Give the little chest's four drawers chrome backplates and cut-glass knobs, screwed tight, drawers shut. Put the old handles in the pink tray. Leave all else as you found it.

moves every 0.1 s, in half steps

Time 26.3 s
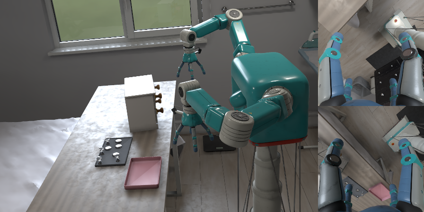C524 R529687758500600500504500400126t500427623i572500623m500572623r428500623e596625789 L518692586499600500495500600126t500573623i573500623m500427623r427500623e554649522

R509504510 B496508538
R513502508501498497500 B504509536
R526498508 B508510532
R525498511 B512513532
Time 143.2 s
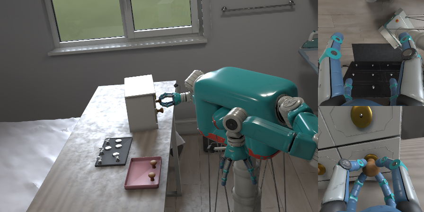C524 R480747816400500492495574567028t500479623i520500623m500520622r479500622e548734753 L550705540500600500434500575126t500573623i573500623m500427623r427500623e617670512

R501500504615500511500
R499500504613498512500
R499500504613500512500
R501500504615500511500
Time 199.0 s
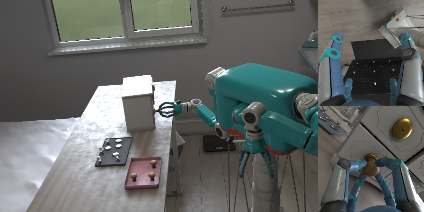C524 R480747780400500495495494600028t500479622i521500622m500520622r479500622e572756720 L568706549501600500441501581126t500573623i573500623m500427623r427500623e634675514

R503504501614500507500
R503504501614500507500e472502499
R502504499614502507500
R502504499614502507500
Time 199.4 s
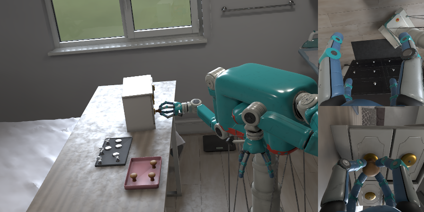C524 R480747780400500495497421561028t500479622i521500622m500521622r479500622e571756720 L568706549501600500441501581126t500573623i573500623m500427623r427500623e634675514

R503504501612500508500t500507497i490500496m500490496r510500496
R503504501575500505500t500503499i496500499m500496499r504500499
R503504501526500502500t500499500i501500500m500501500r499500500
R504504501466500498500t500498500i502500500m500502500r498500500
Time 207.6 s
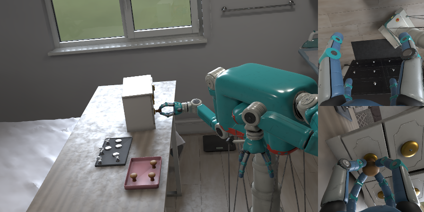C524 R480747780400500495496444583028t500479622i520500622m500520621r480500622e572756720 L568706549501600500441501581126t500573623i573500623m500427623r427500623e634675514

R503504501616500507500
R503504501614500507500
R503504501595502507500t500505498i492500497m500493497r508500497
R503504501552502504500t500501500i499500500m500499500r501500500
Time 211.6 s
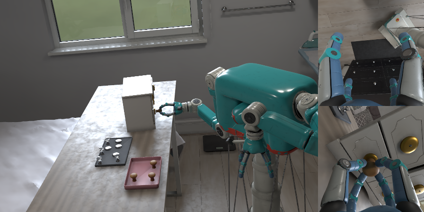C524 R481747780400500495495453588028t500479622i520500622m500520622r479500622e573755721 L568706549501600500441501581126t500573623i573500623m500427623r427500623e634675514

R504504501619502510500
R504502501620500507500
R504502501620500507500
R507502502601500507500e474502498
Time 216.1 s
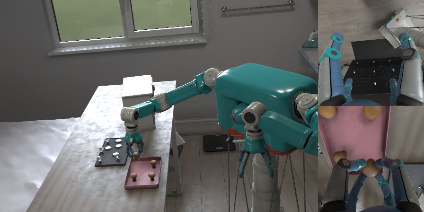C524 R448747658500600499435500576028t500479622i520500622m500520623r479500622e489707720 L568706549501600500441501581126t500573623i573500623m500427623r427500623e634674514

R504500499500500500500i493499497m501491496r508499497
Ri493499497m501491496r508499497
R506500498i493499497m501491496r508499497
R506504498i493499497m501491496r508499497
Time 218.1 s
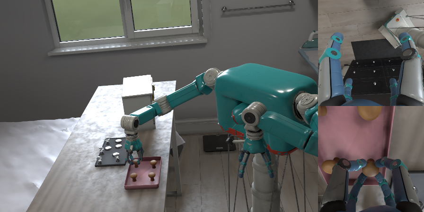C524 R447756657500600500435500576028t500479622i520500622m500520623r479500622e491710719 L568706549501600500441501581126t500573623i573500623m500427623r427500623e634675514

Ri492499497m502491496r508499497
Ri492499497m502491496r508499497
Ri492499497m502491496r508499497
R504500499i492499497m502491496r508499497
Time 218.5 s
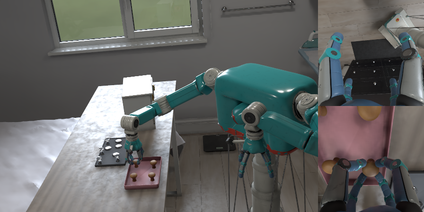C524 R447756657500600500435500576028t500479622i520500622m500520622r479500622e491710719 L568706549501600500441501581126t500573623i573500623m500427623r427500623e634675514

R504504499i492499497m502491496r508499497
R506508500i492499497m502491496r508499497
R506510500i492499497m502491497r508499497
R506508500i492499497m502491497r508499497
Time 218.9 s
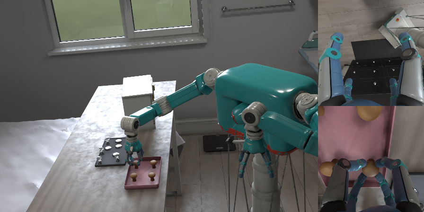C524 R447758657500600500435500576028t500479622i520500622m500520622r479500622e491711718 L568706549501600500441501581126t500573623i573500623m500427623r427500623e634675514

R506508500i492499497m502491497r508499497
R506510500i492499497m502491496r508499497
R504510501i492499497m502491496r508499497
R507498502t500506498i492499497m502490496r509499497 L506502500500500500500
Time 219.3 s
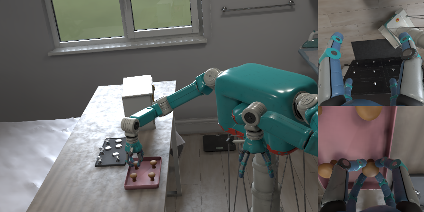C524 R447759657500600500434500576028t500479622i520500622m500520622r479500622e491711718 L568706549501600500441501581126t500573623i573500623m500427623r427500623e634675514

R506498500t500507497i491499496m502489495r510499496
Ri490499496m502489495r510499496 L504502501
Ri490499496m502489495r510499496
Ri491499496m502489495r510499496
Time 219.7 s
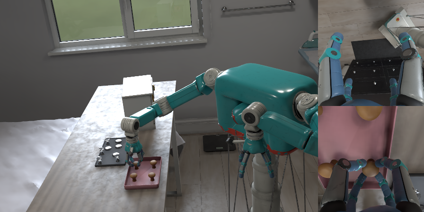C524 R447759657500600500435500576028t500479622i520500622m500520622r479500622e491711718 L568706549501600499441501581126t500573623i573500623m500427623r427500623e634675514

Ri491499496m502489495r510499496
Ri491499497m502490496r509499497
Rt500503499i496500499m501495499r504500499
Rt500499500i501500500m500501500r499500500
Rt500498500i502500500m500502500r498500500
Rt500497500i503500500m500503500r497500500
Rt500496500i504500500m500504500r496500500
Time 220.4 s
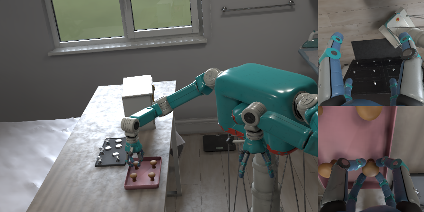C524 R447759657500600500435500576032t500477622i522500622m500522623r477500622e491711718 L568706549501600499441501581126t500573623i573500623m500427623r427500623e634675514

Rt500495500i505500500m500506500r495500500
Ri505500500
Rt500497501i504500501r497500501
Ri503500501
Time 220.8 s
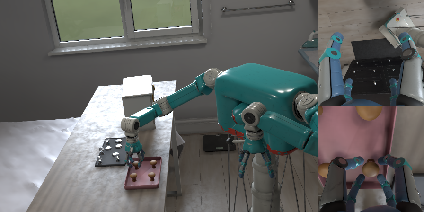C524 R447759657500600500435500576043t500471623i528500623m500528623r472500623e491711718 L568706549501600499441501581126t500573623i573500623m500427623r427500623e634675514

Rm500502501
R504488501m500501500r499500500
R504474501
R506466498
R506464498
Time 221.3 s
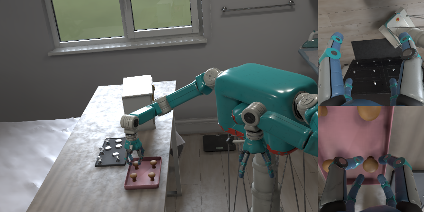C524 R447756657500600500435500576044t500471623i529500623m500529623r471500623e491710719 L568706549501600499441501581126t500573623i573500623m500427623r427500623e634675514

R504474501
hold
R506498500
hold
hold
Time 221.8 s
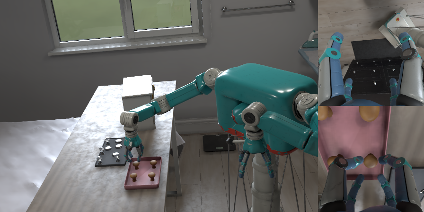C524 R447752657500600500435500576044t500471623i529500623m500529623r471500623e490709719 L568706549501600499441501581126t500573623i573500623m500427623r427500623e634675514

Rt500496501i506500502m500504502r494500502
Rt500484504i524500503m500516504r476500503
Rt500470503i548500497m500531503r452500497
Rt500464499i556500488m500538499r444500488
Rt500473497i542500487m500531497r454500483
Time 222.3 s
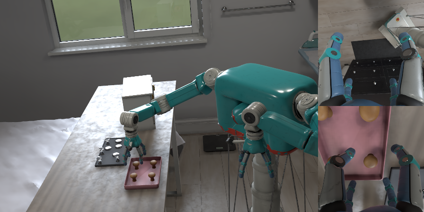C524 R447752657500600500435500576096t500445627i568500624m500554627r431500624e490709719 L568706549501600499441501581126t500573623i573500623m500427623r427500623e634675514

Rt500482496i522500489
Ri511500492
hold
Rt500501500i507500494m500499499r497500497
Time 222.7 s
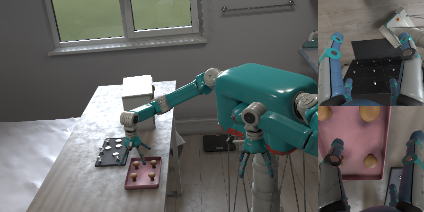C524 R447752657500600500435500576126t500427623i589500614m500572624r406500611e490709719 L568706549501600499441501581126t500573623i573500623m500427623r427500623e634675514

R505498509499502504500t500506500m500495499
R502496520495506512500
R502490544488514521500m500496500
R502482571482522529500t500503500m500496500
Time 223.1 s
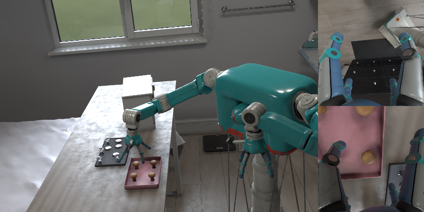C524 R446751661491600496439498579121t500433623i594500611m500567623r407500611e492709726 L568706549501600499441501581126t500573623i573500623m500427623r427500623e634675514

R509474594474526531500t500503500m500495500
R518466606468528531500t500504500
R524462608464528526500m500496500
R531460601463526521500t500503500m500496500
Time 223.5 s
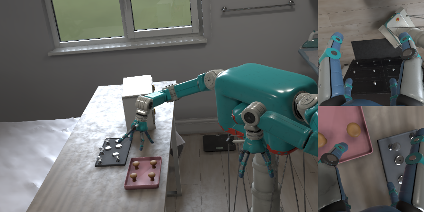C524 R448743682467592479456505590112t500437623i594500611m500562623r407500611e507707756 L568706549501600499441501581126t500573623i573500623m500427623r427500623e634675514

R536460598461524515500t500508500m500496500
R540458598458524512500t500503500m500496500e604524567
R545454599454526508500t500508500m500496500e610542546
R550450597453526505500t500501500m500496500
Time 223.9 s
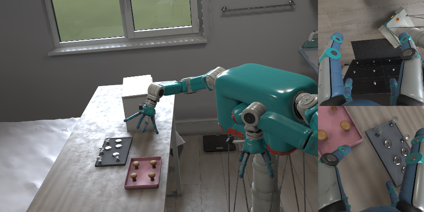C524 R455733703452578460471529591102t500443624i594500610m500558623r407500611e535710775 L568706549501600499441501581126t500573623i573500623m500427623r427500623e634675514

R556448595451526503500t500508500m500495500
R559448592449526504500t500501500m500495500
R561448590448526502500t500508500m500495500
R563448589448526502500t500500499m500495500
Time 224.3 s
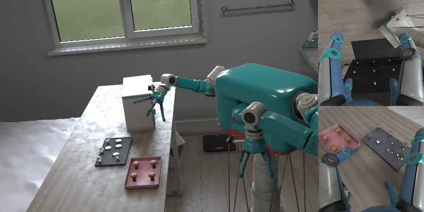C524 R465722721442561447485556581092t500448624i594500610m500553623r407500611e564719777 L568706549501600499441501581126t500573623i573500623m500427623r427500623e634675514

R564450588448528502500t500508500m500495500
R565454590448530502500m500495500
R563462595449530504500t500508499m500495500
R557472599451532505500m500495500
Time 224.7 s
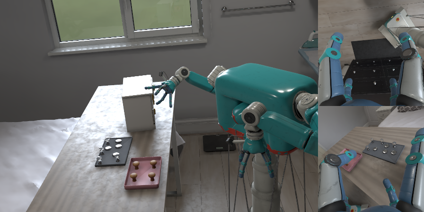C524 R479709743426535442500585552078t500456623i594500610m500547623r407500611e586726769 L569706549501600499441501581126t500573623i573500623m500427623r427500623e634675514

R549484604456534508500t500504497m500495499
R540498609463536510500t500504497m500495498
R528510613470534510500t500505495m500495496
R517520612476532510500t500504496m500494495
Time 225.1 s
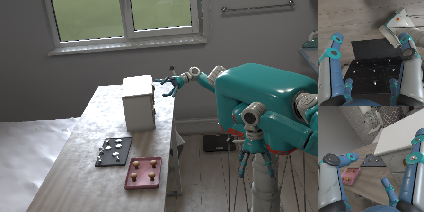C524 R487707767411515456504597526066t500461620i595500610m500541621r407500611e596732759 L569706549501600499441501581126t500573623i573500623m500427623r427500623e634675514

R507530613482532508500t500505495m500495495e460524494
R501536613485530507500t500504496m500495495
R497540613490528508500m500496495
R492544610494526506500m500496495
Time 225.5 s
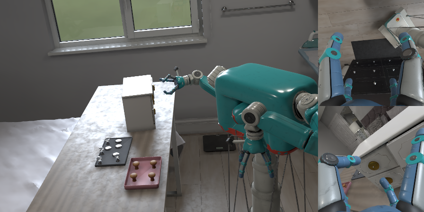C524 R487714792403505476502599514054t500467614i595500610m500534615r406500611e591736757 L568706549501600499441501581126t500573623i573500623m500427623r427500623e634675514

R490544604496524506500t500501499
R489540594496522506500t500501498
R489534577497518503500t500501501i501500499m500496499r498500498
R495524554498512501500t500499501i502500498m500500501r497500498
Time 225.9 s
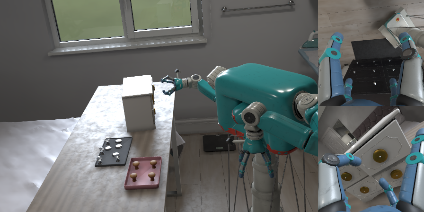C524 R484722813400501491500599511050t500468613i595500610m500531612r406500611e582736760 L568706549501600499441501581126t500573623i573500623m500427623r427500623e634675514

R498514532498508501500t500501499m500501500r497500497
R502506514t500501498m500502500
Rm500501500
Rr499500499
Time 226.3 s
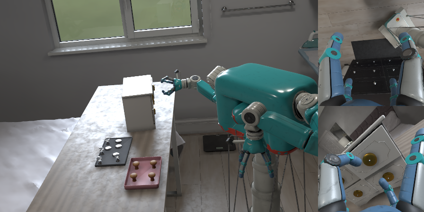C524 R483723817400500494500600510050t500469612i594500610m500532612r404500608e580736761 L568706549501600499441501581126t500573623i573500623m500427623r427500623e634675514

hold
hold
hold
R504504501
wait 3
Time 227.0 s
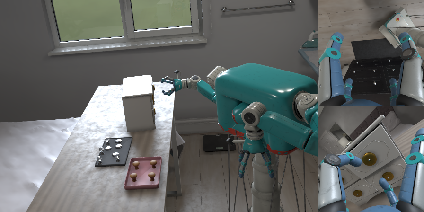C524 R483724817400500494500600510050t500468612i594500610m500532612r403500608e580736761 L568706549501600499441501581126t500573623i573500623m500427623r427500623e634675514

R493500498t500501500i502500498m500498499
R484500497t500503499i500500499m500494498r503500503
R471498495t500501500i502500498m500498499r500500501
R465498495t500503499i501500499m500495498r502500502
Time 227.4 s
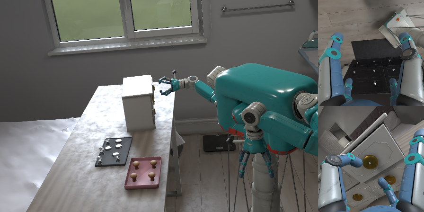C524 R478723816400500494500600510045t500470612i593500612m500528611r404500609e578736761 L568706549501600499441501581126t500573623i573500623m500427623r427500623e634675514

R467498494t500499500i503500497m500502500r499500499
R473500496
R479500499t500499500
R483502499
